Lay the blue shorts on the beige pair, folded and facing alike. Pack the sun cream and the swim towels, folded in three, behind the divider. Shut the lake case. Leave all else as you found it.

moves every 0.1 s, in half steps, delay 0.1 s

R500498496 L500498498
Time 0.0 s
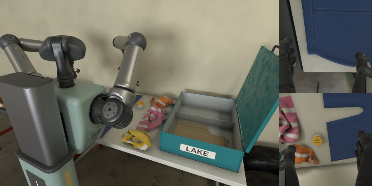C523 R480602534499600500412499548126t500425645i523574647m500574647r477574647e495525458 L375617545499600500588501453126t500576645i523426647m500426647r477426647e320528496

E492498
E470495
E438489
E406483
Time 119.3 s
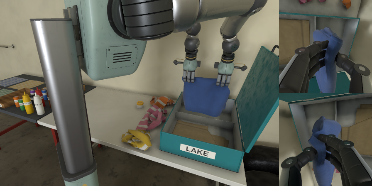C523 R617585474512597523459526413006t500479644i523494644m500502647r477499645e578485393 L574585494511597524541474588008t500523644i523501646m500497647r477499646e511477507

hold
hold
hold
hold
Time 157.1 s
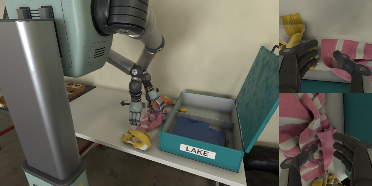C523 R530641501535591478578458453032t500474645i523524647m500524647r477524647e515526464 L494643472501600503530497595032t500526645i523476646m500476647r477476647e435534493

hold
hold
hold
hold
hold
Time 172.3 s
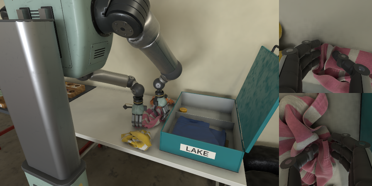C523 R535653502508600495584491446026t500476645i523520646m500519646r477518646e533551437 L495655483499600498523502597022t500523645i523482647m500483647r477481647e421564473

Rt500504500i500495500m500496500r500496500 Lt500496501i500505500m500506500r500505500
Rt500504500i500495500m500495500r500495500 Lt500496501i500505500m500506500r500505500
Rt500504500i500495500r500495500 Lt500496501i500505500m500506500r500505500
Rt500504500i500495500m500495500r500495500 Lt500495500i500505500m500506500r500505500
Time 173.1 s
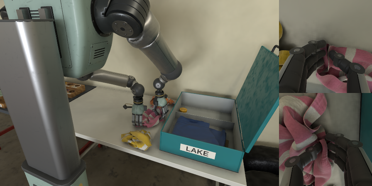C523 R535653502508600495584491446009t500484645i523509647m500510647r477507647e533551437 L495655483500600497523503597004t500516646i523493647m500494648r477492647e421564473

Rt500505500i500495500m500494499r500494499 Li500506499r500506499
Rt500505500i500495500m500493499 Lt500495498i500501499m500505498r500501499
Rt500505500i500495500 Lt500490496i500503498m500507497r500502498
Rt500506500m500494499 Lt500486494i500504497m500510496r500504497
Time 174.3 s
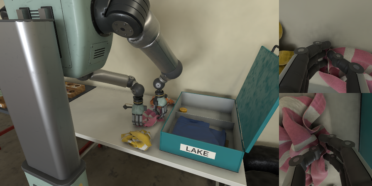C523 R535653502508600496584491446000t500489645i523495644m500507648r477496645e534550437 L495655483499600497523503597000t500512644i523502644m500494647r477499645e421563473

hold
hold
hold
R501500497
hold
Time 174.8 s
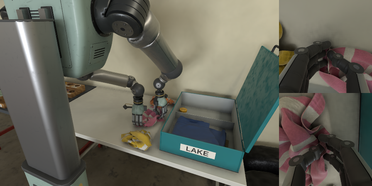C523 R536653502507600495584491446000t500489645i523495644m500507648r477496645e534550437 L495655483499600497523503597000t500512644i523502644m500494647r477499645e421563473

hold
hold
R499500496
hold
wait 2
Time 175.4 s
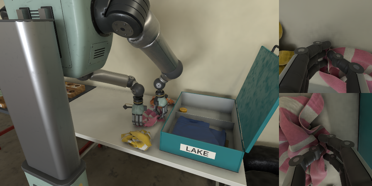C523 R536653502507600495584491446000t500490645i523495644m500507648r477496645e534550437 L495655483499600497523503597000t500512644i523502644m500494647r477499645e421563473

L495500496
hold
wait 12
R496482498504508499500 L493484500503502498500
R496464498508516497500 L490466502506502498500
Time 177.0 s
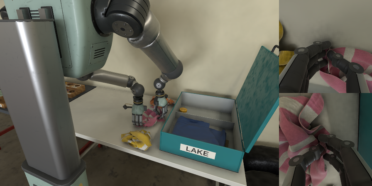C523 R536653502507600495584491446000t500490645i523495644m500507648r477496645e534550437 L495655483499600497523503597000t500512644i523502644m500494647r477500644e421564473

R496450498511520495500t500513494 L488450504509502496500
R492440496513524494500m500487495 L485442506512504496500
R488438496513528494500 L481442511512504496500
R484440499514528495500 L479444515512502496500e485514481
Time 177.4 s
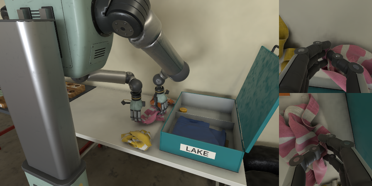C523 R535643501510599502574494433000t500491645i523494644m500508649r477495644e540551429 L493645484502600504525496597000t500511644i523502644m500494648r477500644e416567473

R483450497514528500500 L478450520510502498500e486520469
R483458497515528504500e520496479 L476456522510504498500e488522462
R482464495516530506500e525488480 L472460527512504496500e484526453
R481466496516528506500e523488484 L469462529512502496500e480524450
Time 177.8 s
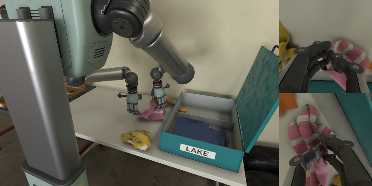C523 R532632501512599511558502419000t500491645i523494644m500508649r477495644e544551424 L488634489505599512527487595000t500511644i523502644m500494648r477500644e412571466

R478466496516528506500e521486485 L467464530512502496500e480520458
R475466495515528507500e521486488 L469464529512502496500e480514470
R476466497515528507500e519486489 L467464530512502496500e478512476
R476464497516528506500e518484490 L466462531512502496500e476510483
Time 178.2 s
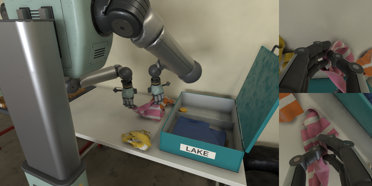C523 R527625500511597520539514409000t500491645i523494644m500508649r477495644e550549419 L482627495508597521528478593000t500511644i523502644m500493648r477500644e407576456

R478466496515528504500e517484493 L467462530512502496500e473510489
R478466496515528504500e515482497 L469464529512502496500e471508496
R475466495516528506500e516482499 L467464530512504496500e468508500
R475466495516528506500e513482501 L468464532511504495500e468506503
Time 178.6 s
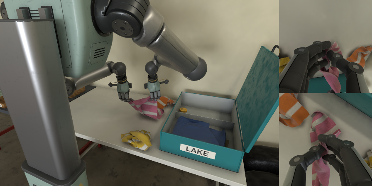C523 R523617500512595529518527405000t500491645i523494644m500508649r477495644e553545417 L476619502512595529529469590000t500511644i523502644m500493648r477500644e401578452

R478468496515528507500e511480505 L469466529511502495500e467504506
R479470498513524505500e510480510 L472468527512502496500e469504507
R482474498512520504500e505484511 L476472522508502497500e470504509
R486480497509516503500e501490509 L481480515506502498500
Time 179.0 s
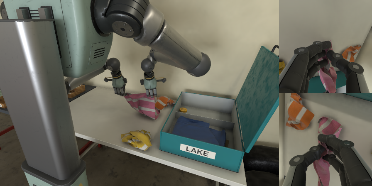C523 R518611499515592537497538407000t500491645i523494644m500508649r477495644e556541418 L470611509515592537531460587000t500511644i523502644m500493648r477500644e394580452

R491488497e500494507 L490488507
L497496502502500499500
L499498498
hold
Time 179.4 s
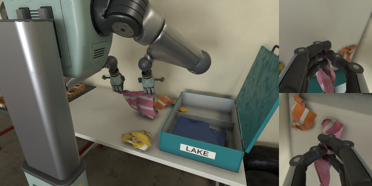C523 R516608499516590540490541410000t500491645i523494644m500508649r477495644e557539419 L468609512517591539531458585000t500511644i523502644m500493648r477500644e392580452

hold
hold
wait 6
R495480503507504500500e505486507 L496480508506500498500
R492462510513506498500e511472512 L493462517512500496500
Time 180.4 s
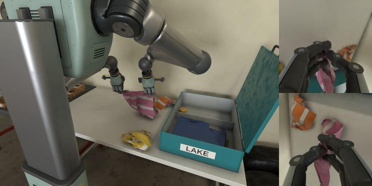C523 R517608499516590540489542410000t500491645i523494644m500508649r477495644e557539419 L468608512517590539531457585000t500511644i523502644m500493648r477500644e392580452

R487446514519508499500e514460517 L490448524517500493500
R485436517522510500500e516452523 L488438528520502494500e466494538
R485432517523510498500e512448528 L487434531522502492500e467492540
R484430519523510498500e508444533 L488432532522502492500e475490541
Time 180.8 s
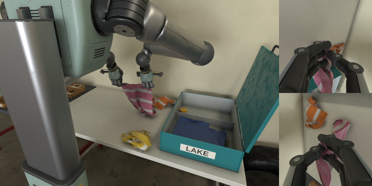C523 R515596503520583551484555418000t500491645i523494644m500508649r477495644e560531422 L466596518521584551529445578000t500511644i523502644m500493648r477500644e387579457

R484432519524510500500e505444538 L488432532522500492500e479488544
R485432520524510500500e498442543 L488432532522500492500
R485432520525510497500e488440552 L487432534523502491500
R482432523525508497500e478436556 L485432535523502491500m500511496
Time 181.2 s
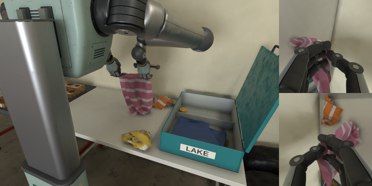C523 R512581508525572564478569431000t500491645i523494644m500508649r477495644e561519430 L464581525526573564526431568000t500511644i523502644m500493648r477500644e382577465

R477436523522508497500e468418570 L482436534522502492500
R475436524519506496500e449378581 L482436534520502494500e475476549
R477434526518504495500e429352583 L481436535519502492500e474472547
R478436525517504493500e409352573 L478434535519502492500t500490495e454460561
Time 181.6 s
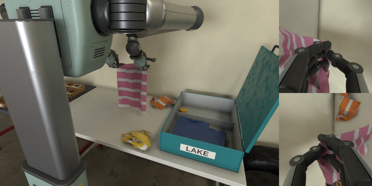C523 R508567514530560574477580444000t500492645i523494644m500508649r477495644e554499445 L461567534531560574523420556000t500511644i523502644m500493648r477500644e375572477

R478434528519504492500e397368559 L478434535519502492500e441442573
R476436529519504492500e394390544 L478436535519504492500e443428579
R478440528517504493500e397410530 L481438533519504492500i500501500e441408587
R480446524514504493500e409430519 L484444530516504491500e436378590
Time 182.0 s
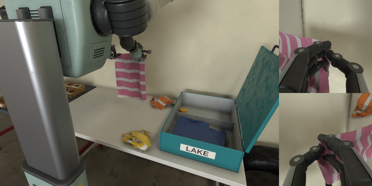C523 R504552521535547581481588457000t500492645i523494644m500508649r477495644e532470459 L456553542536547581519412543000t500510644i523502644m500493648r477500644e365560491

R483452521513502494500e421446509 L487448526513502494500e431360587
R487462516511502495500e440462505 L488458521511502495500e439354567
R489466512509502496500e452474501 L491464516509502496500e448356551
R488468511510502498500e455476502 L490466517510502498500e453364530
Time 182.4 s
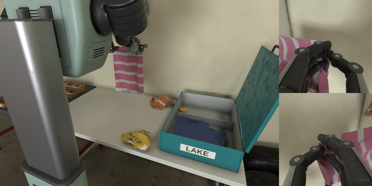C523 R501542526539537584485593466000t500492645i523494644m500508649r477495644e514457461 L453543549539537585515407534000t500510644i523503644m500493648r477500644e351532508

R489468512510502498500e450474498 L489466515508504497500e458374517
R490472510508502497500e456476499 L489470512508504497500e469404504
R495484503503500498500e477488499 L493482505e484450499
R501496497502500499500 Le497484499
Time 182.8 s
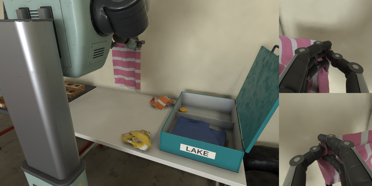C523 R498536530541531586487595472000t500492645i523494644m500508649r477495644e503451461 L450537553540531586513405528000t500510644i523503644m500493648r477500644e342506513

L505496497500500500500e504498502
Le504500502
hold
hold
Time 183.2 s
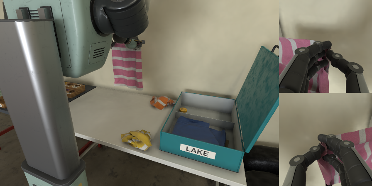C523 R499536530541530586487595473000t500492645i523494644m500508649r477495644e502450461 L451537553540531586513405528000t500510644i523503644m500493648r477500644e341505513

hold
R500498493 L502496492
hold
L504496495
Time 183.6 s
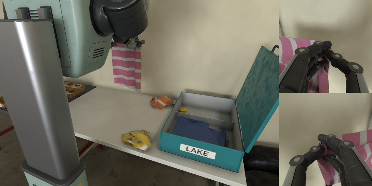C523 R498536529541530586487595473000t500492645i523494644m500508649r477495644e501450461 L450537552540531586513405528000t500510644i523503644m500493648r477500644e341505513

hold
hold
hold
hold
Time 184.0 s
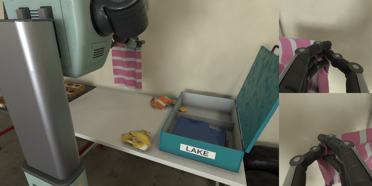C523 R499536529541530586487595473000t500492645i523494644m500508649r477495644e501450461 L451537552540531586513405528000t500510644i523503644m500493648r477500644e342506513

hold
hold
hold
hold
